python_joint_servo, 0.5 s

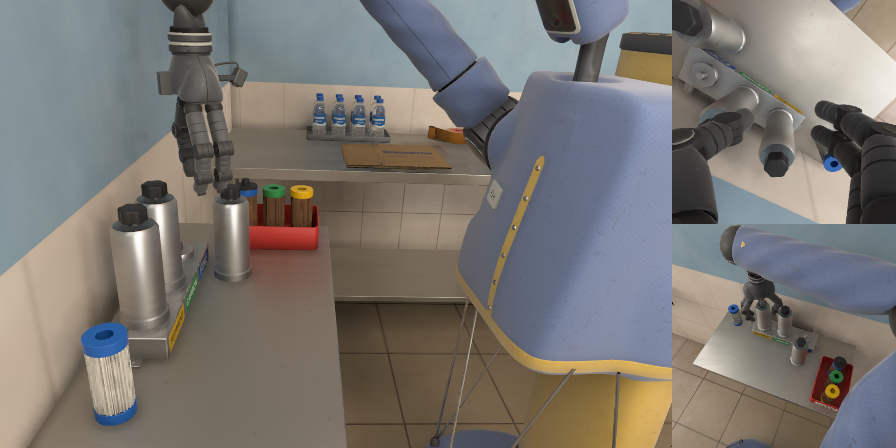R joints 138 14 -115 100 -71 44 56, 691 37 275, -1 0 -100, -45 89 0, 65, tips 0 -45 176, 15 43 178, -15 43 178. Torso joints 463. Base. Camera 583 807 511, -13 -91 -39, -99 12 5
arm.servo_j([2.405, 0.241, -2.005, 1.743, -1.237, 0.764, 0.986])
arm.gripper.move(0.065)
arm.move_thumb(0.000, -0.045, 0.176)
arm.move_index(0.015, 0.043, 0.178)
arm.move_middle(-0.015, 0.043, 0.178)
torso.move(0.463)
base.move(0.000, 0.000, 0.000)

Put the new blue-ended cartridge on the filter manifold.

arm.servo_j([2.339, 0.030, -2.017, 1.511, -1.208, 0.790, 0.916])
arm.gripper.move(0.066)
arm.move_thumb(0.000, -0.044, 0.176)
